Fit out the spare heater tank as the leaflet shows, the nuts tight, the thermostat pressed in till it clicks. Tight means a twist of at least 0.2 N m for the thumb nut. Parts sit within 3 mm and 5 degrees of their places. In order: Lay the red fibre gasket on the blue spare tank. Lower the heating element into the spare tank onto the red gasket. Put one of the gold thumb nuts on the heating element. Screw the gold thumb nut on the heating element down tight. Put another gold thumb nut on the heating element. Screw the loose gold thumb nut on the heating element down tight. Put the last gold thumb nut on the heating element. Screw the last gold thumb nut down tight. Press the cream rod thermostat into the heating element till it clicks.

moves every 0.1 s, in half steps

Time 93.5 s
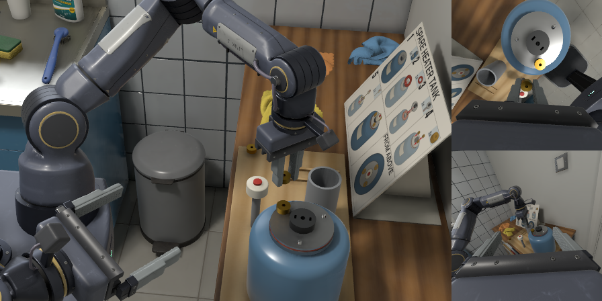C541 R476652386570514570567521429110e364614359 L529695450500600500414500449024e483637513

L518486395500486500500
L517498394501486498500
L514508409499488497500
L510514427498490499500
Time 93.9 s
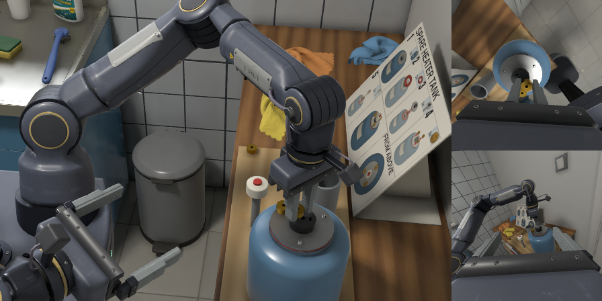C541 R476652386570514570567521429110e364614359 L533695428500600501419500441024e493638495

L508518453
L503520475
L500516491
L498510499500498500500
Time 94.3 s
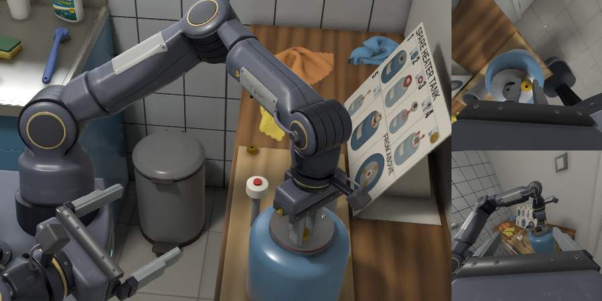C541 R476652386570514570567521429110e364614359 L534699421500600500421500439024e495641489

L499506502
hold
hold
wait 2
L496498503
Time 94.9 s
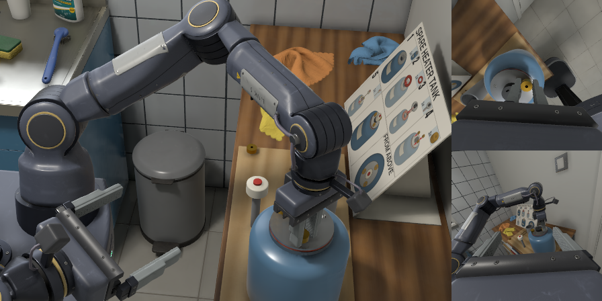C541 R476652386570514570567521429110e364614359 L535700421500600500422500438024e496641489

hold
L496498503
hold
hold
L499498502
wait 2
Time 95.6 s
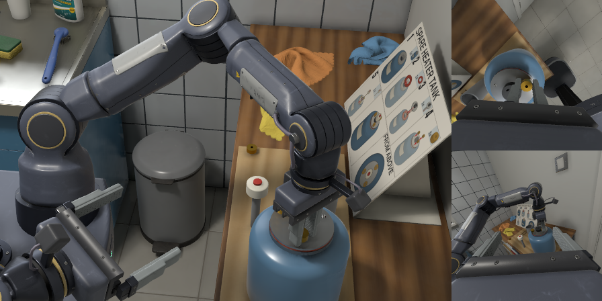C541 R476652386570514570567521429110e364614359 L534700422500600500422500438024e496641489

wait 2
L497500501499502497500
L497502501
L497504501
L498504499
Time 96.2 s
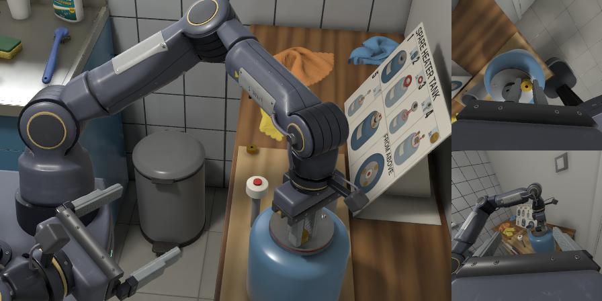C541 R476652386570514570567521429110e364614359 L534700422501600500421500439024e495641490

L498506499
L497506501
L499504502
L499502502
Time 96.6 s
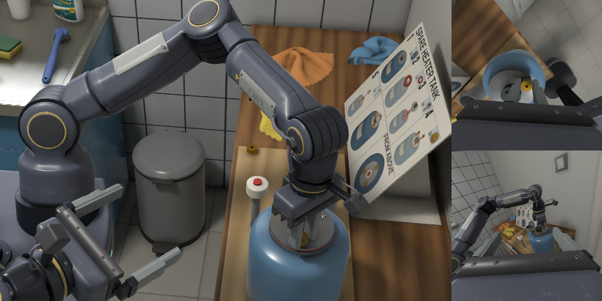C541 R476652386570514570567521429110e364614359 L534702422501600500421500439024e496642490

hold
hold
L497502501500546500505
L496502500500592500500e511524505
L493502501500614500500
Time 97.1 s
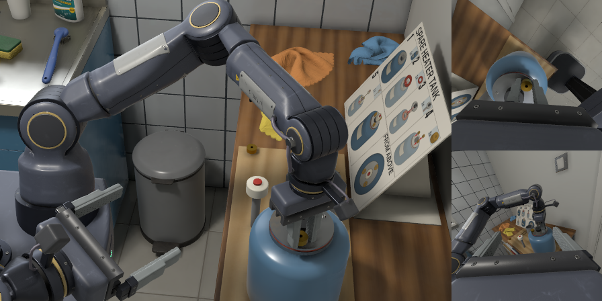C541 R476652386570514570567521429110e364614359 L534702421501600500406500467024e497644490

L493502501500614500500
L495502502500618500500
L494502504500616500500
L494502504500614500500e510526507
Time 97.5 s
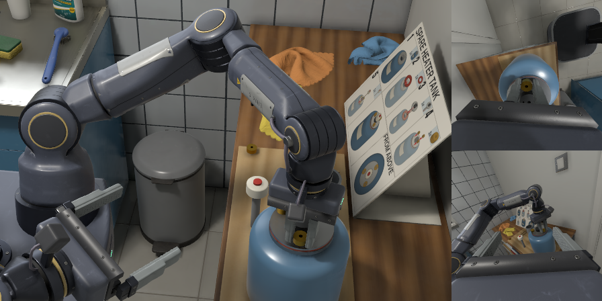C541 R476652386570514570567521429110e364614359 L533702421500600499412501548024e498648492

L494502504500608500510
L496500504500570500506
L496500503500524500500
L497500501500462500500
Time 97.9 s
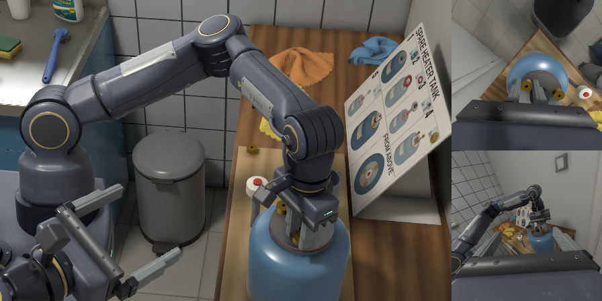C541 R476652386570514570567521429110e364614359 L533702422500600499447501585025e499651492

L498500499500412500500
L502498496500388500500
L504496497500386500500e495484493
L503498499500384500500
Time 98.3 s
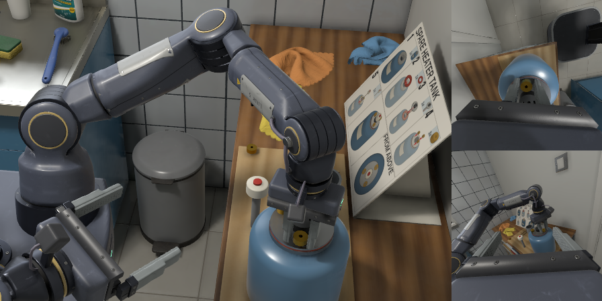C541 R476652386570514570567521429110e364614359 L533702421500600500404500528030e498647491

L502498501500386500500
L501498503500386500500
L501498503500394500495
L501498503500430500500
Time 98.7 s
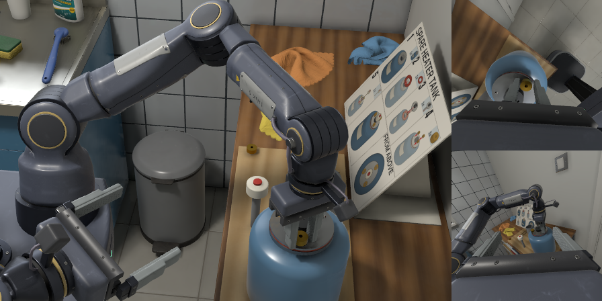C541 R476652386570514570567521429110e364614359 L534702422500600500414500450030e496643490

L500498500498474499500
L498500499500536500495
L496498500500586500500e509522504
L494498499500610500500
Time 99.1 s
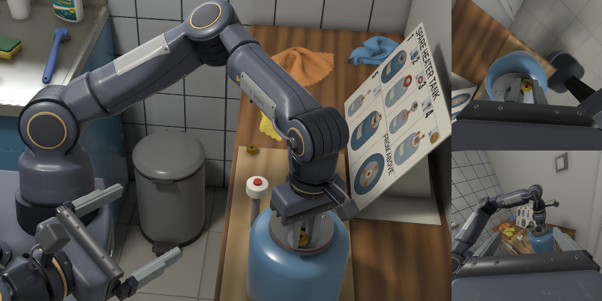C541 R476652386570514570567521429110e364614359 L534702421500600500406500465023e497644490

L493498501498614499500
L493498501498612499495
L493498501500614500500
L494498504500616500500
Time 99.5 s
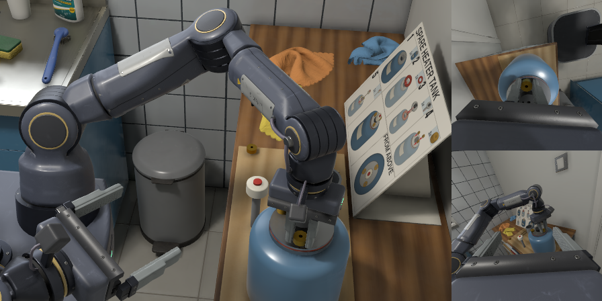C541 R476652386570514570567521429110e364614359 L533702421500600500411500546023e498648491

L494498504500608500510e508522506
L495498502500574500507
L496498503500526500500
L497498501500462500500
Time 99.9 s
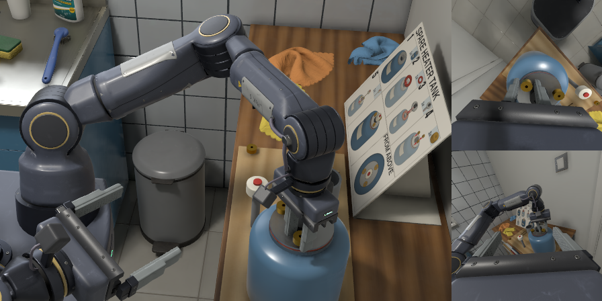C541 R476652386570514570567521429110e364614359 L533702422500600500447500585033e499651492

L501500498500412500500
L502500496500390500500
L503498499500386500500e494484495
L502498501500388500500
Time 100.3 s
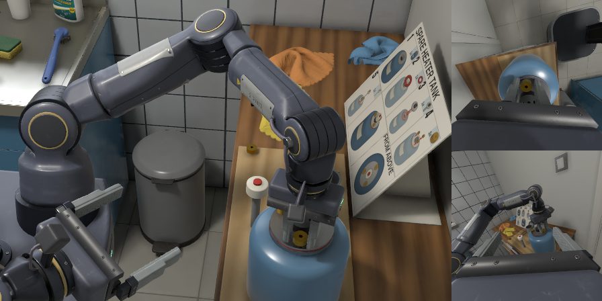C541 R476652386570514570567521429110e364614359 L533702421500600500404500529030e498647491

L502498501500386500500
L504498502501386498500
L502498501500390500495
L501498503500428500500e496492498
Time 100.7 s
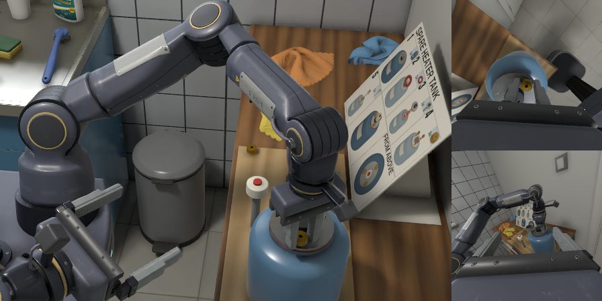C541 R476652386570514570567521429110e364614359 L534702421500600500414500450030e496643490

L499498502500474500500
L497500501500538500500
L496500500498586499495
L494500499498610499495
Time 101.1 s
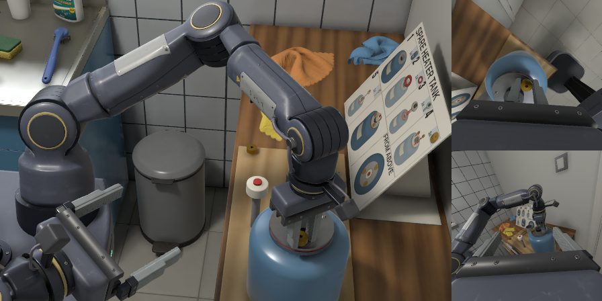C541 R476652386570514570567521429110e364614359 L534702421500600500406500465024e497644490

L494500499500614500500
L493500501500614500500
L493498501500616500495e510526507
L494498504500616500500
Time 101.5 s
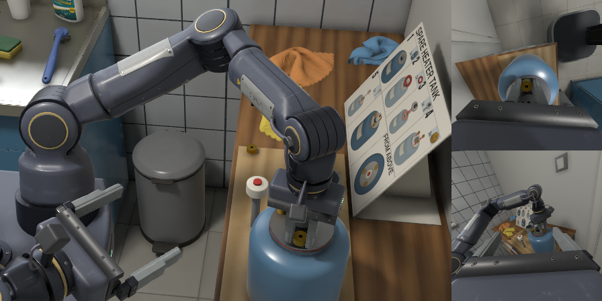C541 R476652386570514570567521429110e364614359 L533702421500600500411500546023e498648492

L494498504500608500510
L495498502500574500507
L496498503500526500500
L497498501500464500500
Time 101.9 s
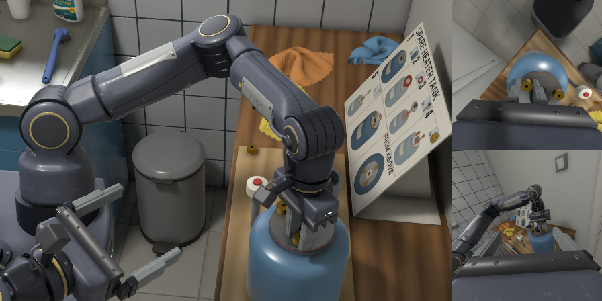C541 R476652386570514570567521429110e364614359 L533702422500600500447500585030e499651492

L501500498500412500500
L502500496500388500500e496488494
L503498499500384500500
L503498499500384500500
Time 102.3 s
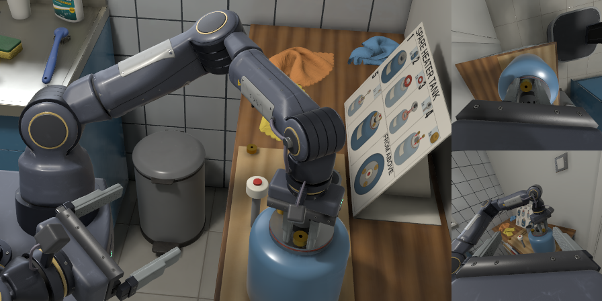C541 R476652386570514570567521429110e364614359 L533702421500600500404500528030e498648491

L502498501500388500500
L502498501500384500500
L504498502498392499495
L501498503501430498500
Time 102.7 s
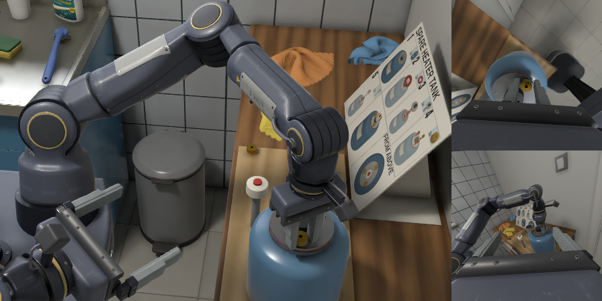C541 R476652386570514570567521429110e364614359 L534702421500600500414500449030e496643490

L499498502500476500500
L496498500500536500500
L496500500500586500495e510522507
L494500499500610500500
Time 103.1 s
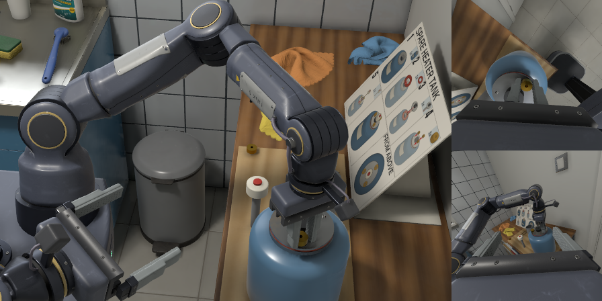C541 R476652386570514570567521429110e364614359 L534702421500600500406500466024e497644490

L493500501500614500500
L493500501500614500500
L493500501500616500495
L494500504499616502500
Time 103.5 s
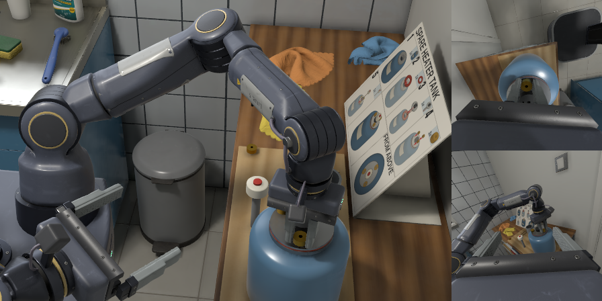C541 R476652386570514570567521429110e364614359 L533702421501600500412501547023e498648492

L494500504499606502500e508526506
L495500502500566500500
L496500503500526500500
hold
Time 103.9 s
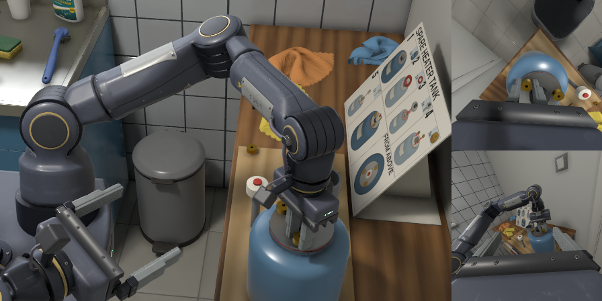C541 R476652386570514570567521429110e364614359 L533702422500600499446500584023e499651492

hold
L497500501500502500510
L497500501500498500507
L498500499500458500500
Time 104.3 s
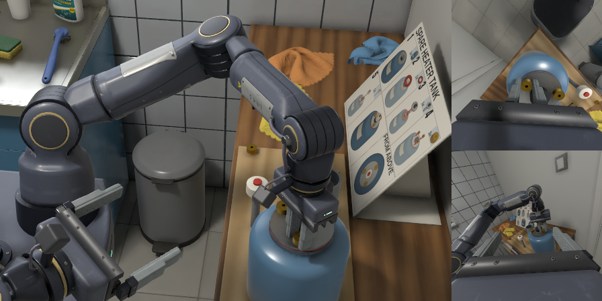C541 R476652386570514570567521429110e364614359 L533702422500600500447500585023e499651492

L499500497500412500500
L501500498500388500500
L503498499500386500500
L503498499500386500500e496486496
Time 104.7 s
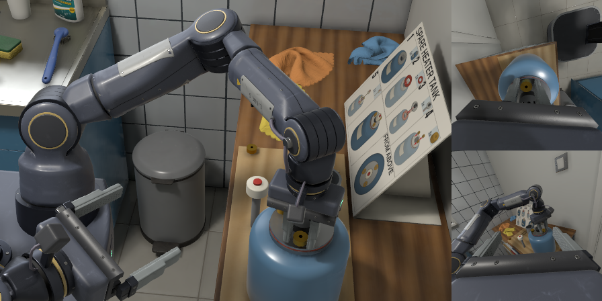C541 R476652386570514570567521429110e364614359 L533702421500600500404500529030e498647491

L502498501500384500500
L504498502500384500500
L504496502498394499495
L501498503498430499500
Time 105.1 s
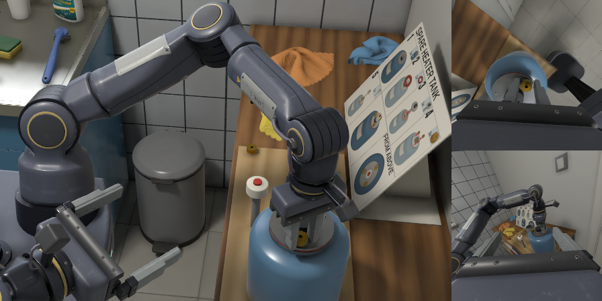C541 R476652386570514570567521429110e364614359 L534702421500600500414500449030e497643490

L499498502500476500500
L496500500500536500500
L494500499501586498495
L493500501501610498500e511524505
